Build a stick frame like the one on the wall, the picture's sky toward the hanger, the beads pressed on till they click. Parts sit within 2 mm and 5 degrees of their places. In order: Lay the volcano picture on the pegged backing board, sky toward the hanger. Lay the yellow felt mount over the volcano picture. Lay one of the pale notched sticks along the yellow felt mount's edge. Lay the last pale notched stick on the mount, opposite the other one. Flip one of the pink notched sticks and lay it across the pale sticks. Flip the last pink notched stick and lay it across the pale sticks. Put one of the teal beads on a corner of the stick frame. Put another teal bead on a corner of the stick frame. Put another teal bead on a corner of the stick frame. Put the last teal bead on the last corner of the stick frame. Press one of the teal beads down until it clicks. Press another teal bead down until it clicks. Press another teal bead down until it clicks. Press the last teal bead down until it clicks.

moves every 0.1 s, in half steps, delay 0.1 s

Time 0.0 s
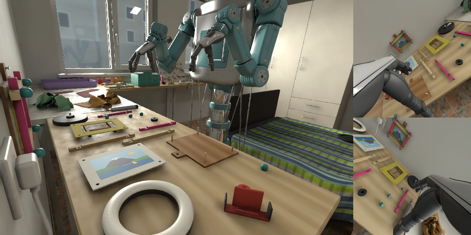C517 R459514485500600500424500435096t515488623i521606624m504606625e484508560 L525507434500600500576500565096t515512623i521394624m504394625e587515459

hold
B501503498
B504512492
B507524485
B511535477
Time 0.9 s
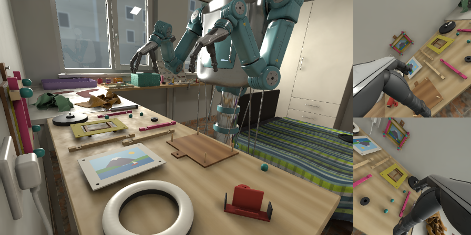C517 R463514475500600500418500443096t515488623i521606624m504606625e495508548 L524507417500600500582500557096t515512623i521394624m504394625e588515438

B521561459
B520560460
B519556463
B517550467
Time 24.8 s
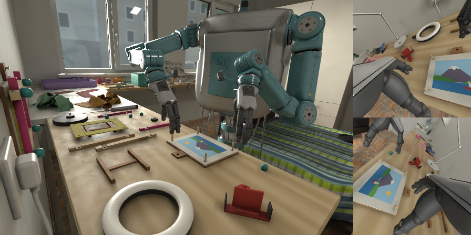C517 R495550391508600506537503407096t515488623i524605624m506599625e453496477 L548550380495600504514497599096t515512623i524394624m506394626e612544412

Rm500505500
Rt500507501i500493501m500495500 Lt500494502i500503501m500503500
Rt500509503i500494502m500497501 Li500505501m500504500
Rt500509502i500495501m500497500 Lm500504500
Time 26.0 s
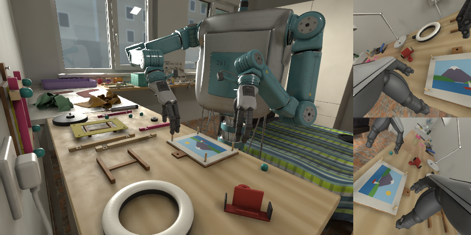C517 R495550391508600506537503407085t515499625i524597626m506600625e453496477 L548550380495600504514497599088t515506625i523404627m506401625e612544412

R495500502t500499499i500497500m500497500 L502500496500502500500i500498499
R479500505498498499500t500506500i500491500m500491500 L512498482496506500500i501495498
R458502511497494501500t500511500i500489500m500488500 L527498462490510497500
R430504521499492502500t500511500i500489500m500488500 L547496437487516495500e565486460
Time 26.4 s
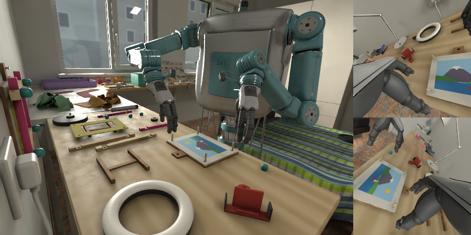C517 R491551392507600505538502408073t515503625i524589626m506592625e452496479 L550550376496600500518500598088t515506625i524405627m506401625e616543410

R405506529498490504500t500510500i500489500m500488500 L560494417488518493500e578478451
R390506532496488503500t500509500i500496500m500494500 L567492404494510494500e574474455
R383506533496486503500t500502500i500496500m500495500 L566492406501500498500e556476464
R380506534495486504500t500502500m500496500 L560494417508490502500e537482472
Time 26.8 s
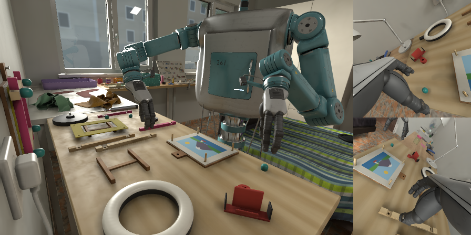C517 R472552398506600504545501411053t515513625i524581626m506582625e450494486 L562549359499600496526504597088t515506625i524404627m506401625e628540403

R382508534497486505500t500499500i500499500m500499500 L550496432511484506500
R385506534497486505500t500503499i500498499m500498499 L535496451511484506500
R393508531497486505500t500499500i500499500m500499500 L523498469507488504500
R411508527498488504500t500503500i500498500m500497500 L510498485504494502500
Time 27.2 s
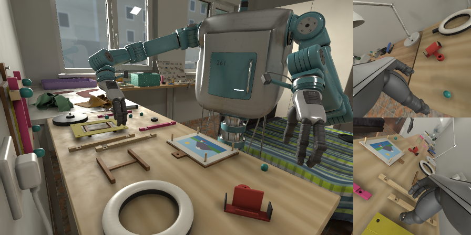C517 R445553406502600501554500416049t515514624i524578625m506579625e449494491 L572548346495600504516497599088t515506625i524404627m506401625e633537398

R431510520498492504500t500501500i500500501m501500500 L503500495
R455514512498494504500i500501500
R476516507i500501500m500501500
R489510503
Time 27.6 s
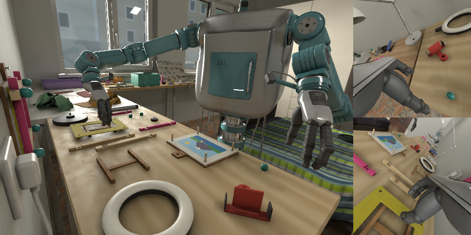C517 R434556409501600500558499419048t515515624i524578626m507578625e449495488 L572548345495600504515497599088t515506625i524404627m506401625e633537398

R497504501 Li500497499
Li500496499
hold
R500502500
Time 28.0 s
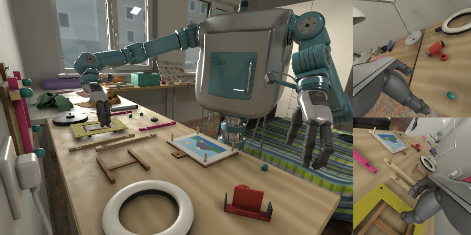C517 R434556409501600500558500419048t515515624i524579626m506578625e450495488 L572548345495600504515497599089t515506625i524403627m506401625e633537398

R498512499 Li500496499
R496522498 Li500497499
R498530499
R497534501t500503500i500496500m500497500e506506489 Li500497499
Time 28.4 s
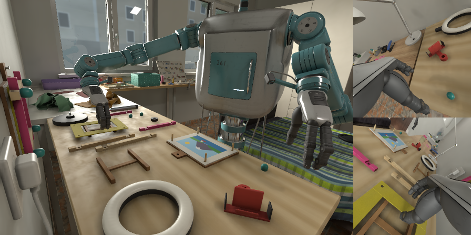C517 R433560409501600500558500419048t515515624i524579626m506578625e451497486 L572548345495600504515497599090t515506625i524400626m506401625e633537398

R500528500t500509500i500490500m500491500 Li500498499
R500518500t500502500i500497500m500497500
R500510500t500506499i500498499m500498499 Li500501500
Rt500501500i500496500m500498500 Li500502500
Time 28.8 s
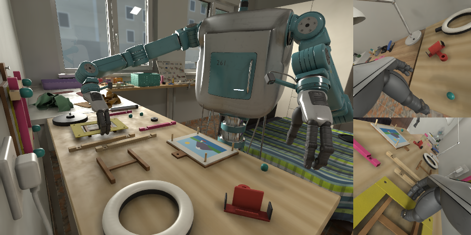C517 R433565409501600500558500419038t515520624i524573625m506573625e451498485 L572548345495600504515497599091t515506625i524398625m506401625e633536398

Rt500504500i500495500m500496500
Rt500503500i500496500
Rt500504500i500497500m500496500
R500500500m500499499
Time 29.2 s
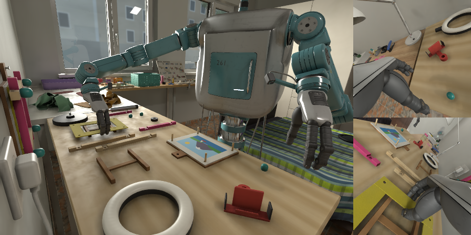C517 R433565409500600500558500419031t515523624i524568626m506569625e451498485 L572548346495600504515497599090t515506625i524400625m506401625e633536398

Rt501509498i499494499m500497499
Rt501515496i499492498m500495498
hold
Rt501515496i499490497m500493498
hold
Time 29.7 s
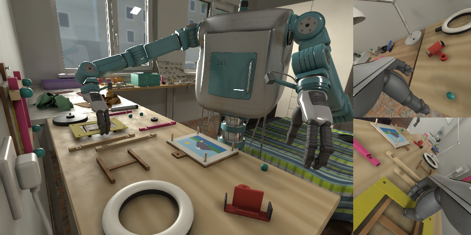C517 R433565409500600500558500419028t515525624i524568626m507569625e451498485 L572548346495600504515497599090t515506625i524400625m506401625e633536398

R500498500
R500488500t502515497
R500476500
R500464500
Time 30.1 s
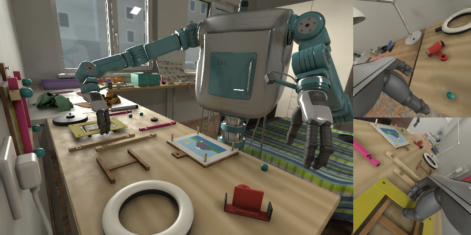C517 R433564409501600500558500419028t515525624i524567625m507568624e451498485 L572548345495600504515497599090t515506625i524400625m506401625e633536398

R500460500
R500464500
R500474500
R500488500
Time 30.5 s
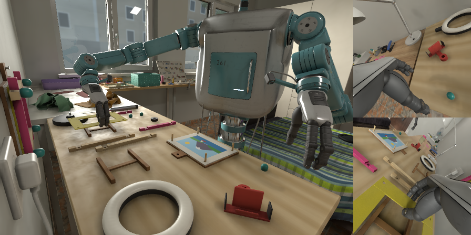C517 R433556409500600500558500419028t515524624i524567625m507568624e449494487 L572548346495600504515497599090t515506625i524400625m506401625e633536398

hold
Rt503516496i498492498
hold
R503498499502502501500
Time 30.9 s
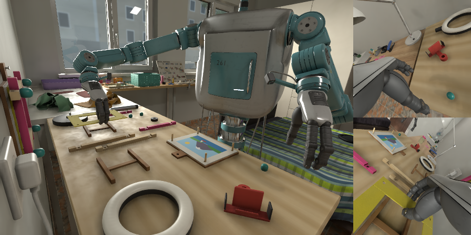C517 R433555409500600500558500419028t515524624i524567625m507568624e449494487 L572548346495600504515497599090t515506625i524400625m506401625e633536398

R514492494509506500500
R528488486517514498500
R553492474530526495500
R573498464540538497500
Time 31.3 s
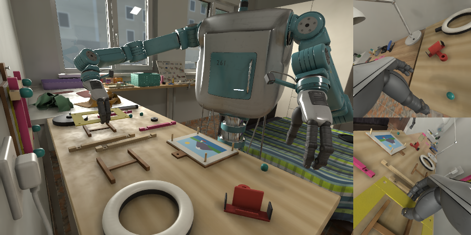C517 R437553407502600509552506415028t516524624i523567625m507568624e449492485 L572548346495600504515497599090t515506625i524400625m506401625e633536398

R585500459545546501500
R590500459543550505500e516476436
R592502459537554511500
R592502459532558517500
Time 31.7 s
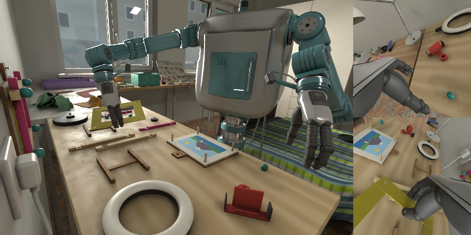C517 R455553400508593537522535409028t516524624i523567625m507568624e453488472 L572548345495600504515497599090t515506625i524400625m506401625e633536398

R594502460523560521500
R595500462515560526500
R597498463505560530500
R598498464495560531500e542486438
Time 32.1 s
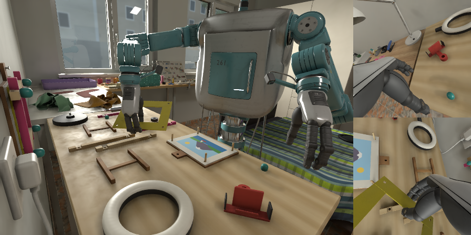C517 R475553392511588547477548416028t516524624i523567625m507568624e460486459 L572548346495600504515497599090t515506625i524400625m506401625e633536398

R598498466484558530500
R596498469474556527500
R593498470465552522500
R587500474461546518500
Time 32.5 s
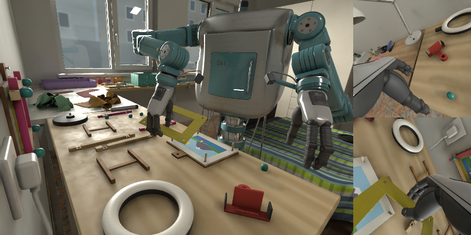C517 R495553385508595531436528429028t516524624i523567625m507568624e469486448 L572548346495600504515497599090t515506625i524400625m506401625e633536398

R573502478461536513500
R559508484468526510500
R537516490479518505500e529516484
R521520495488510501500t501516496i500492498m499495499
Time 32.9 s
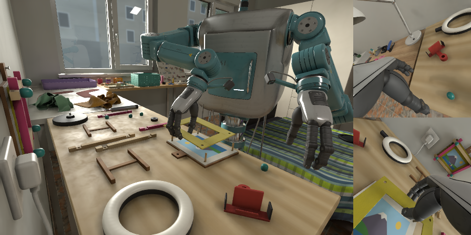C517 R508554380503600506420506441028t516524624i523567625m507568624e476489443 L572548346495600504515497599090t515506625i524400625m506401625e633536398

R508514498
hold
R500500500500500500500
hold
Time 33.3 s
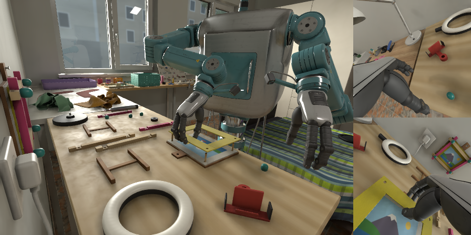C517 R511557379503600501417503444028t515525624i524567625m506568625e479491442 L572548346495600504515497599090t515506625i524400625m506401625e633536398

hold
R497502501501500503500
R496504500502498505500
R497504501503498506500
R498502499
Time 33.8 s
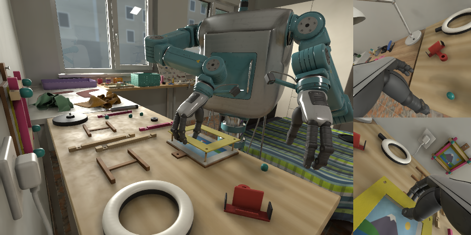C517 R511557379500600502418501443028t515525624i525567625m506568625e480491442 L572548346495600504515497599090t515506625i524400625m506401625e633537398

hold
R500500500
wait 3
R500502500
R502506501
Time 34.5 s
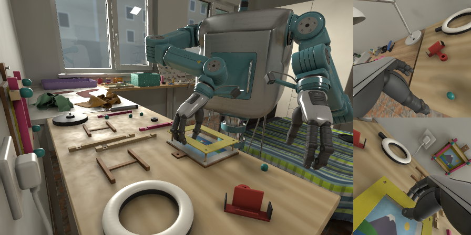C517 R510557379499600502418501443028t515525624i525567625m506568625e480491441 L572548346495600504515497599090t515506625i524400625m506401625e633537398

R502510501
R500510500
R500510500499500502500
R500510500
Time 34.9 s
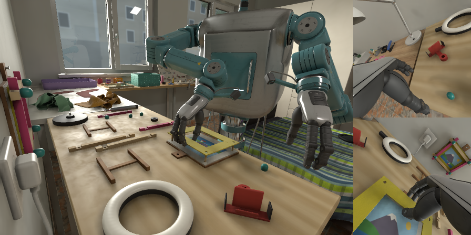C517 R510559379499600502418501443028t515525624i525567625m506568625e480492441 L572548346495600504515497599090t515506625i524400625m506401625e633536398

R500508500
hold
hold
hold
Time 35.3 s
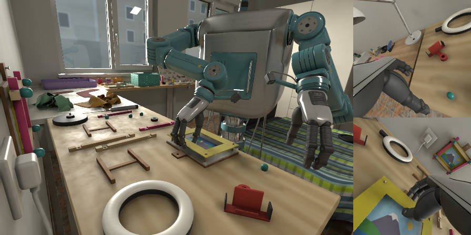C517 R511561379498600502418500443028t515525624i525567625m506568625e481493442 L572548346495600504515497599090t515506625i524400625m506401625e633537398

R500500500
R500504500501498498500
R501508498
R500512500
R500512500
R500512500
